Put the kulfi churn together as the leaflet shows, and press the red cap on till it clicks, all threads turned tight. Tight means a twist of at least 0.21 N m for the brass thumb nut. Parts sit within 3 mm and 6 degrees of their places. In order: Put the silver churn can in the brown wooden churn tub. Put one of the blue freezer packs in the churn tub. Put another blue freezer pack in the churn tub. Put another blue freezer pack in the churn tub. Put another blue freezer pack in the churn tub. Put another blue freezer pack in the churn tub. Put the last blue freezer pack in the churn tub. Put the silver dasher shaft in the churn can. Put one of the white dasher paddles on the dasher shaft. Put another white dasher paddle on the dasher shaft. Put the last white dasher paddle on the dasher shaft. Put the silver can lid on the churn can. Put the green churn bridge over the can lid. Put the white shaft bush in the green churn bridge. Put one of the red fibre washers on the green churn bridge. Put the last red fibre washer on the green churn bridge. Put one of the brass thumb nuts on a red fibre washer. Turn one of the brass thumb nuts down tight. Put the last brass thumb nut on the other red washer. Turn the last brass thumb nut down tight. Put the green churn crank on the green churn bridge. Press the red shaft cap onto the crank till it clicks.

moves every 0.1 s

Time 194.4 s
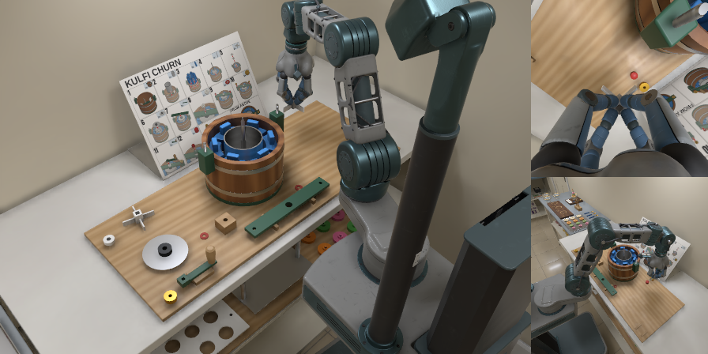C542 R522717575500600500430500571013t500485656i515500657m500516657r483500657e548638509

R478460471499501500500
R478460470499501500500
R478461470500501500500
R476465467500501500500
R474470464499501499500
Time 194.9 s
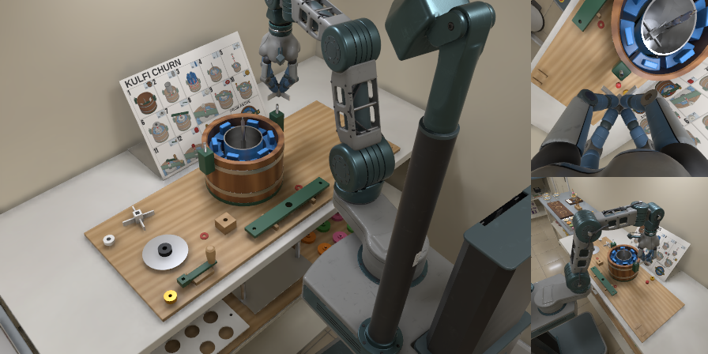C542 R511696559499600501431499572013t500485656i515500657m500516657r483500657e546632495

R472476462499501499500e495495481
R469481460499501500500
R469487458
R469492457499501500500
R471495460
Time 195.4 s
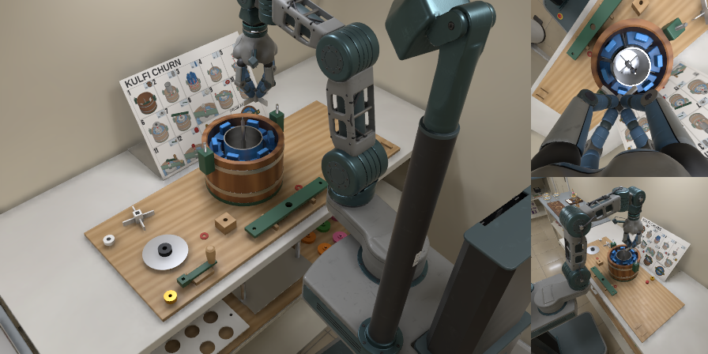C542 R495687537500600500433500574013t500485656i515500657m500516657r483500657e542630484

R475497466500501500500
R485503479
R494509492
R499507500m499458465
R501503501
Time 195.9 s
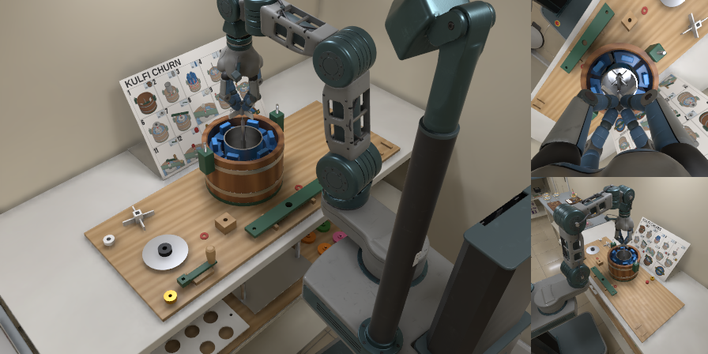C542 R488689528500600500433500574013t500485656i515500657m500516657r483500657e540630479

hold
hold
Rt500528481i459499466m499458465r543499465
Ri459499466m499458465r543499465
R500500500i459499466m499458465r543499465
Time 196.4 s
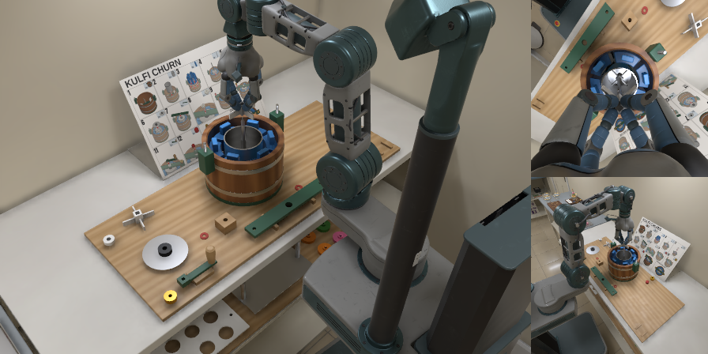C542 R488690528500600500433500574013t500485656i515500657m500516657r483500657e541630479

R500505500i459499466m499458465r543499465
R500510501i459499466m499458465r543499465
R500512500i459499466m499458465r543499465
R500511500i459499466m499458465r543499465
Ri459499466m498458465r543499465
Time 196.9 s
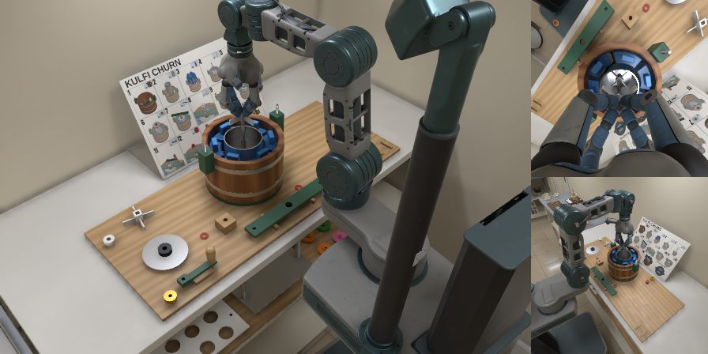C542 R488695528500600500433500574013t500485656i515500657m500516657r483500657e541630479

R499502500i459499466m498458465r543499465
Ri459499466m498458465r543499465
R500500500i459499466m498458465r543499465
Ri459499466m498458465r543499465
R501503500i459499466m498458465r543499465
R500508500i459499466m498458465r543499465
R500518500t499528481i459499466m498458465r543499465
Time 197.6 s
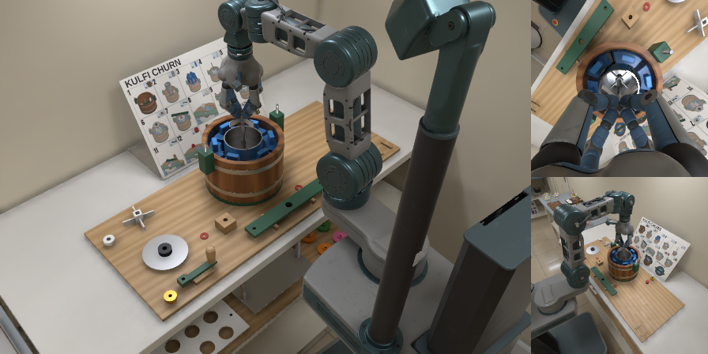C542 R488696528500600500433500574013t500485656i515500657m500516657r483500657e541630479

R500529500t499528481i459499466m498458465r543499465
R500535500t499528481i459499466m498458465r543499465
R500534500t499528481i459499466m498458465r543499465
R500531500t499528481i459499466m498458465r543499465
R501528500t499528481i459499466m498458465r543499465
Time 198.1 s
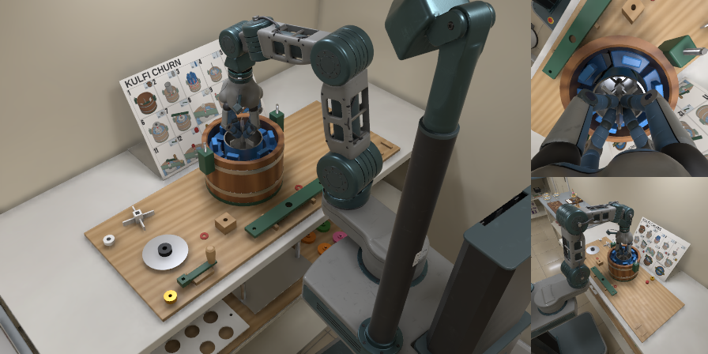C542 R487713528500600500433500574013t500485656i515500657m500516657r483500657e539630481

R501524500t499528481i459499466m498458465r543499465
R500518499t499528481i459499466m498458465r543499465
R500511499i459499466m498458465r543499465
Rt499528482i459499466m498458465r543499465
Rt499528482i459499466m498458465r543499465
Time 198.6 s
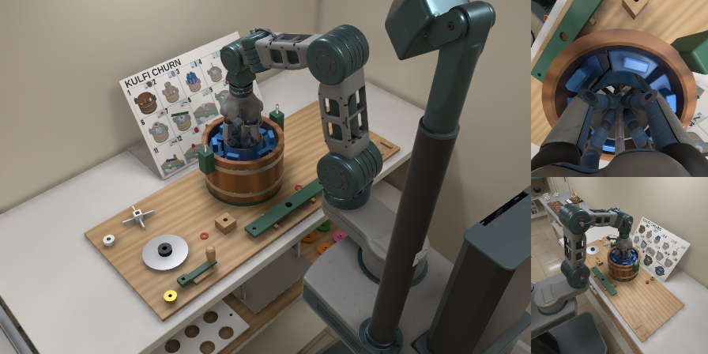C542 R488721528500600500433500574013t500485656i515500657m500516657r483500657e538631483

Rt499528482i459499466m498458465r543499465
R500500500i459499466m498458465r543499465
Rt499522487i467499477m498466476r534499476
Rt500508496i488500493m499487493r513500493
Rt500499500i501500500m500501500r499500500
Rt500497500i503500500m500503500r497500500
Rt500495500i505500500m500505500r495500500
hold
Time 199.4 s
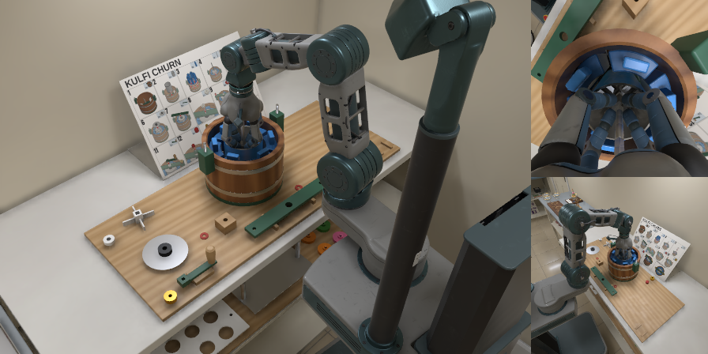C542 R488721528500600500433500574021t500480657i519500657m500521657r479500657e538631483

hold
Rt500498500i503500500m500501500
hold
Ri503500501
Ri504500501
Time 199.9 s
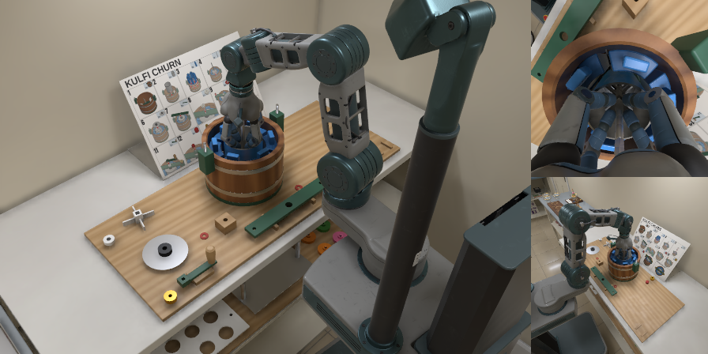C542 R488721528500600500433500574023t500480656i520500656m500522657r478500657e538631483

Rt500498501
hold
Rt500498501m500501500
R500499500t500493501i510500502m500506500r495500500
R500494500t500491501i511500502m500507500r494500500
R500487500t500490501i512500502m500508500r493500500
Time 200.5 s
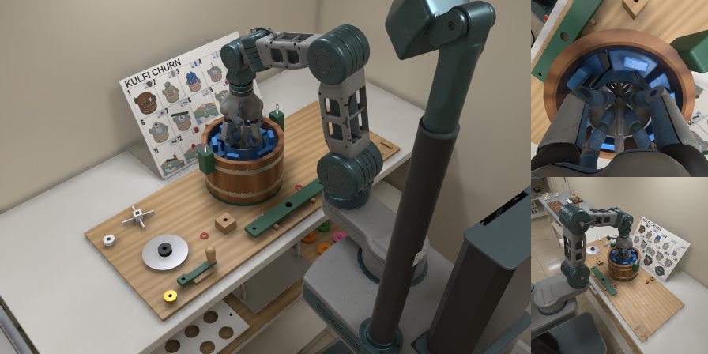C542 R488720528500600500433500574031t500475657i525500657m500525657r475500657e538630482

R500474500t500493501i509500502m500505501
R500462500t500499500i502500500m500501500r499500500
R500453500t500503500i497500500m500499501
R497453500i495500499r501500500
R488467498499501500500
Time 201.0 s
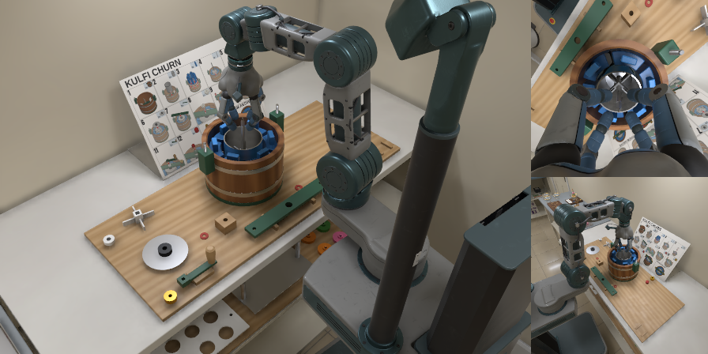C542 R487703528500600500433499574039t500471658i531500658m500528657r472500657e541630479

R477485495499503500500t500501500m500499500
R465505492500503499500
R458518490500503499500
R455524489500503500500
R455525488500503501500
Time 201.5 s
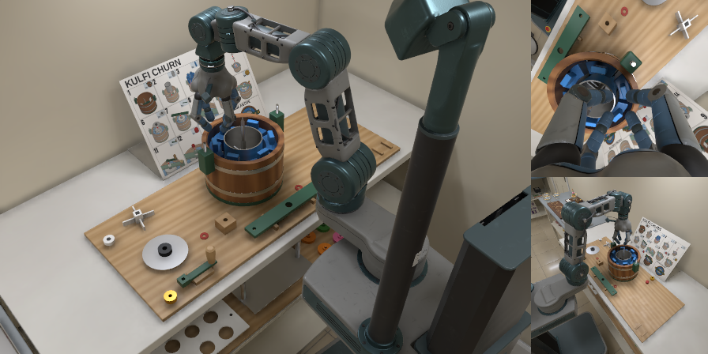C542 R469703524501600499437501578036t500472658i528500657m500528658r472500657e527633482

R456525486501503501500
R457525483501503501500
R459525480500503501500
R461526477500503501500
R462525474500503501500
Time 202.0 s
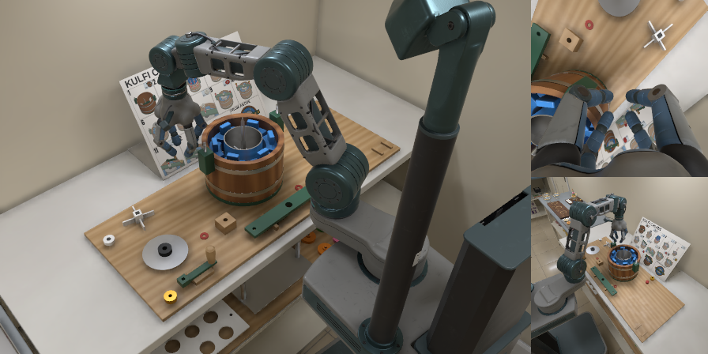C542 R447716515501600500442501581036t500473658i528500657m500528658r472500657e509639481

R464525472500503501500
R466525469501503501500
R468525467501503501500
R469524465500503501500
R470524467500503501500
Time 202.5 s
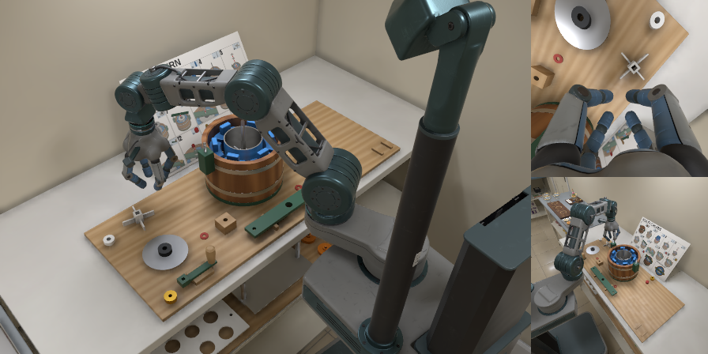C542 R429729498500600500447500585036t500472658i528500657m500528658r472500657e495647475

R473523470500503500500
R478521475500503500500
R488518486
R497514496
R501507500
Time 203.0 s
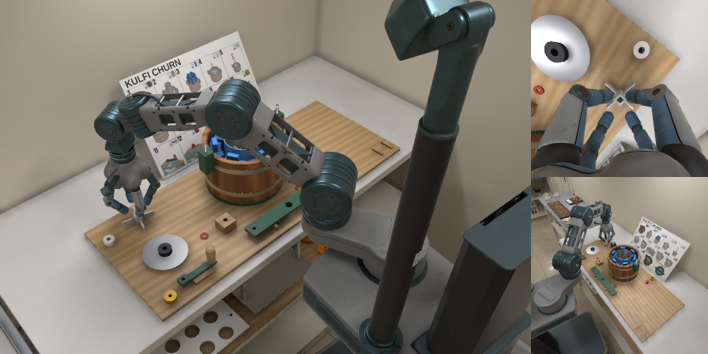C542 R420740488501600500450500587036t500472658i528500657m500528658r472500657e486654470

R500502500500500501500
hold
hold
R501501501
R500506502
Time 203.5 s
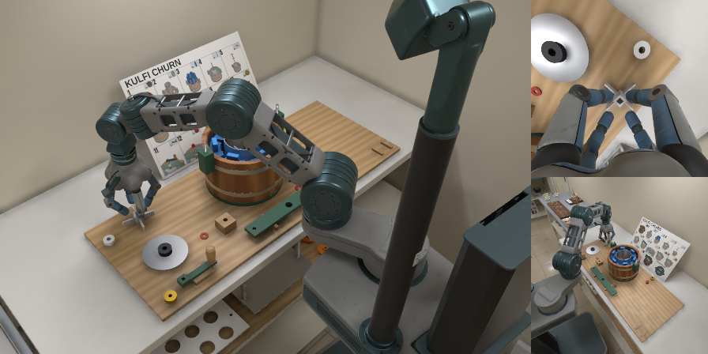C542 R420741488500600500450500587036t500472658i528500657m500528658r472500657e486654470

R500511503
R500514502
R500514501
R500509500
hold
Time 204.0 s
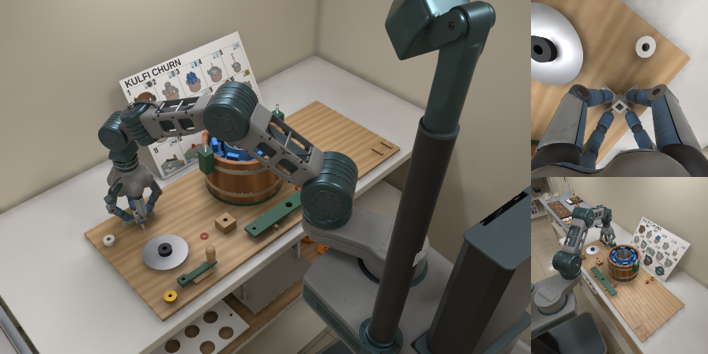C542 R419747488500600500450500587036t500472658i528500657m500527658r472500657e485656471

hold
Rt500506500i494500500m500494500r505500500
Rt500512500i488500500m500488500r511500500
Rt500512500i488500500m500488500
Rt500506500i493500500m500495500r511500500
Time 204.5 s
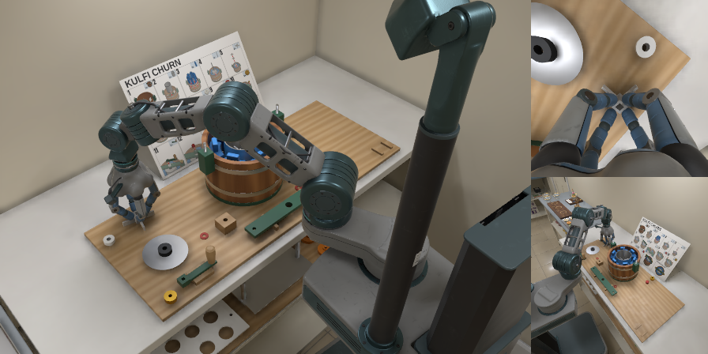C542 R419747488500600500450500587017t500482658i519500658m500518658r481500657e485656471

Rt500500499i499500500r504500501
Rt500503499i497500499m500497499r500500499
Rt500514494i481500490m500480490r516500491
Rt500524486i465500477m500465477r531500478
Rt500531478i456500464m500456464r542500466
Rt500529480i458500467m500458467r539500469
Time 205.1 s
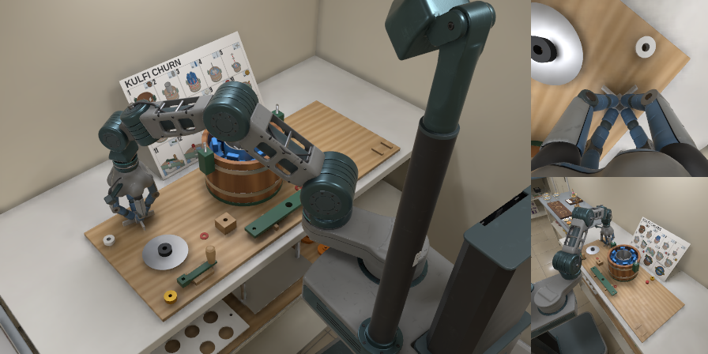C542 R419747488500600500450500587013t500484657i516500657m500516657r484500656e485656471

Rt500528481i459500468
Rt500529480i458500466m500457465r540500468
Ri457500465m500457464r540500467
hold
R500497500
R500491500
R500481500
R501469500500499500500
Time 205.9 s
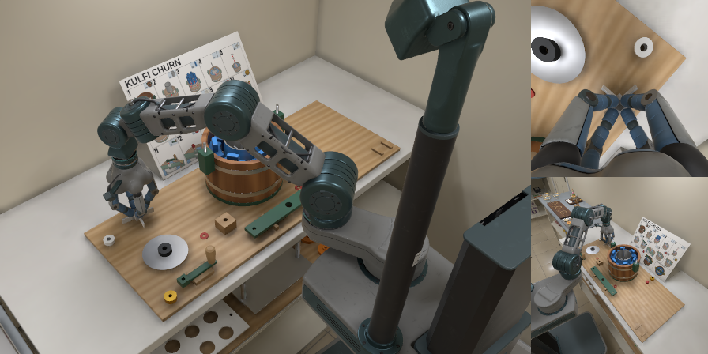C542 R419743488500600500450500587012t500485657i516500657m500516657r484500656e486655471

R507461504500498500500
R517458510500498500500
R525459515500497499500
R529461517500497499500
R531462518500497499500
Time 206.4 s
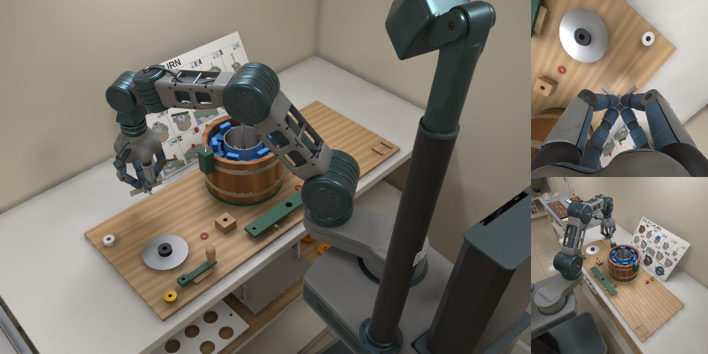C542 R429722494500600500446499584012t500485657i516500657m500516657r484500656e497644472

R532462519499497499500
R532463519499497499500
R532464519500497499500
R533465519500497500500
R535467521500497500500
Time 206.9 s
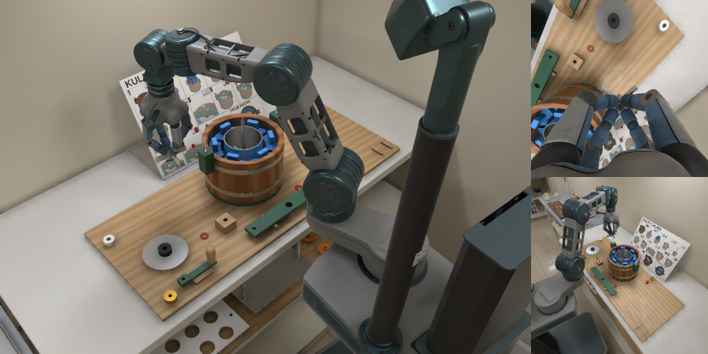C542 R446702503499600500442499581012t500485657i516500657m500516657r484500656e512636474

R537471523500497499500
R539476523500497499500
R541480524500497499500
R543484526499498499500
R544488527499498499500
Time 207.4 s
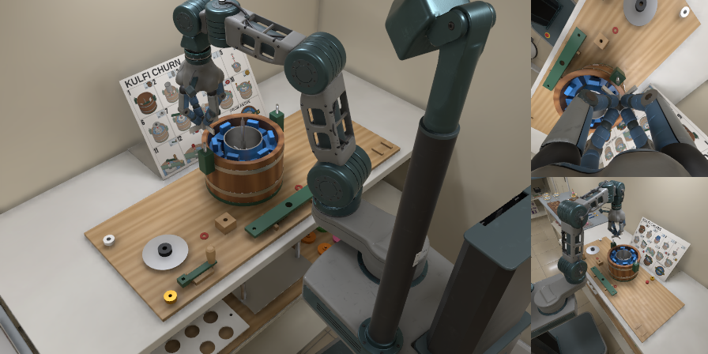C542 R467690516499600500437499578012t500485657i516500657m500516657r484500656e527631477

R544491526500497499500
R542492525500497500500
R538495523500497500500
R527500516
R513507508
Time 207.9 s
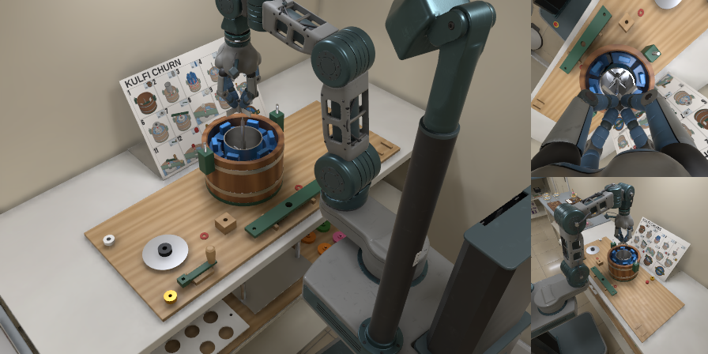C542 R487687528499600500434499575012t500485657i516500657m500516657r484500656e540630479

R503509502
R499505500500500499500
hold
hold
hold
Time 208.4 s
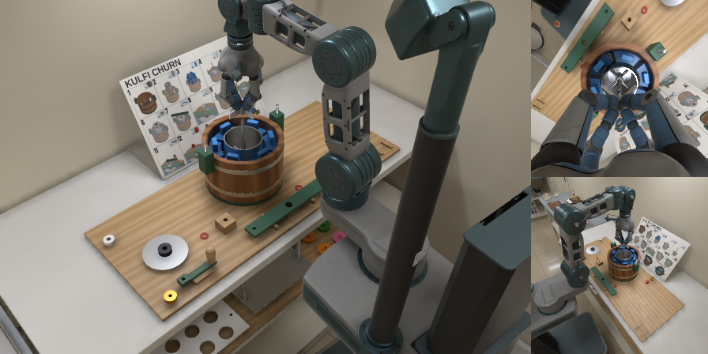C542 R488689528500600500434500575012t500485657i516500657m500516657r484500656e540630479

R500503499
R500506499
R500508499
R500509500
R500509500
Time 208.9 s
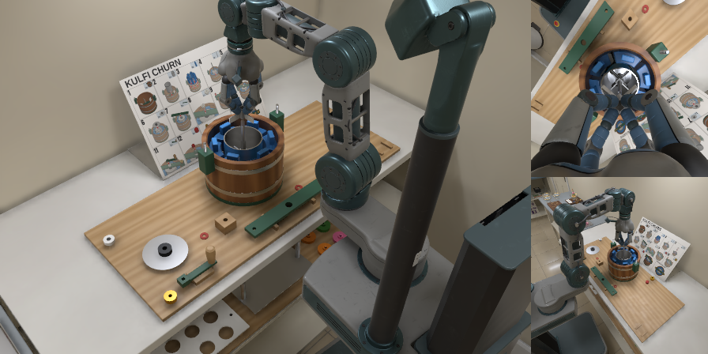C542 R488692528500600500434500575012t500485657i516500657m500516657r484500656e540630479

R500507500
hold
R500501500
hold
hold
hold
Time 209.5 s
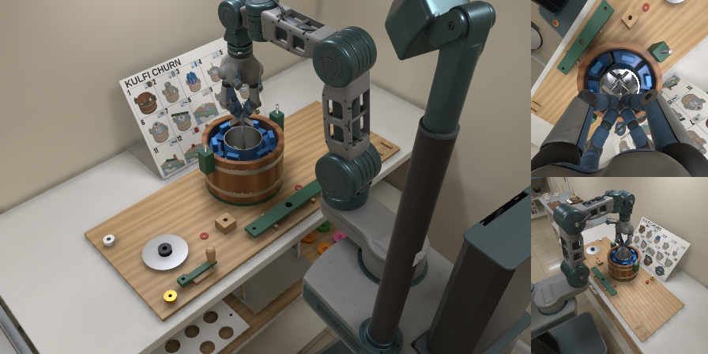C542 R488695528500600500434500575012t500485657i516500657m500516657r484500656e540630479

R501505500
R501512500
R500522500
R500531500
R500534500t500529481i457500464m501456464
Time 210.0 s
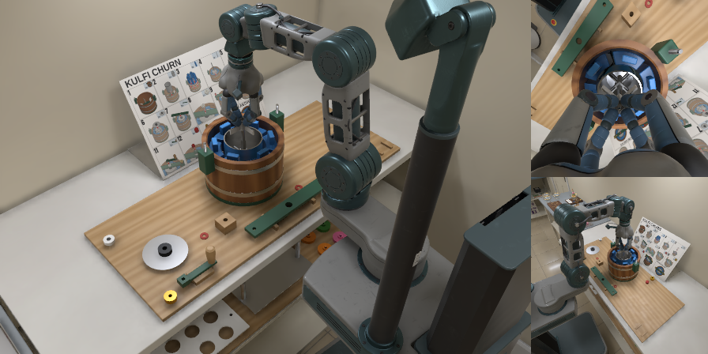C542 R488702528500600500434500575012t500485657i516500657m500516657r484500656e540630479

R500532500
R500528500
R500525500
R501520500
R501514500
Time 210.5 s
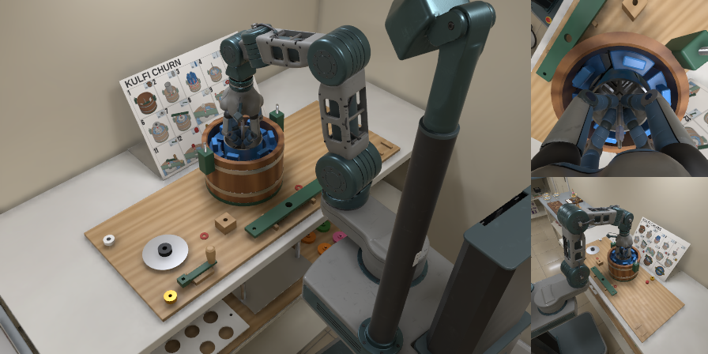C542 R488718528500600500434500575012t500485657i516500657m500516657r484500656e538630481

R500507500
hold
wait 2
Rt500515492i475500485m500475485r523500486
Rt500499500i499500500m500499500r499500500
Rt500498500i502500500m500502500r498500500
